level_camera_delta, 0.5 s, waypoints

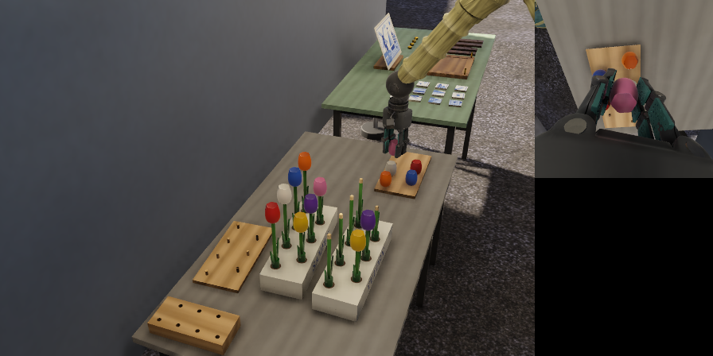R 381 895 1583, 0 100 0, -69 0 72, 36. Base. Camera 1043, -3 53 85, 100 5 0

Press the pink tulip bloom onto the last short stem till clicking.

R444438325499500500490 B500500500
